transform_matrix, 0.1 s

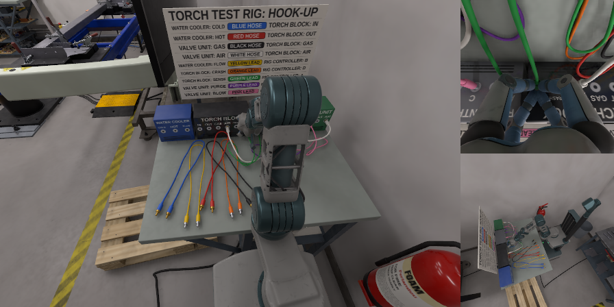R 707 11 87, 69 1 -72, 51 71 49, 7, tips 0 -18 156, 16 0 155, 0 8 151, -9 0 151. Base. Head -6 49. Camera 16 155 688, 66 -7 -75, -10 -100 0
matrix: -0.518 0.507 0.689 0.707 0.703 0.711 0.006 0.011 -0.487 0.487 -0.725 0.087; gripper: 0.007; thumb: 0.000 -0.018 0.156; index: 0.016 0.000 0.155; middle: 0.000 0.008 0.151; ring: -0.009 0.000 0.151
base: 0.000 0.000 0.000
head: -0.100 0.849

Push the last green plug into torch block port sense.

matrix: -0.511 0.501 0.699 0.709 0.703 0.711 0.005 0.010 -0.495 0.494 -0.715 0.088; gripper: 0.000; thumb: 0.000 0.001 0.144; index: -0.011 0.000 0.136; middle: 0.000 -0.009 0.138; ring: 0.008 0.000 0.138
head: -0.101 0.849
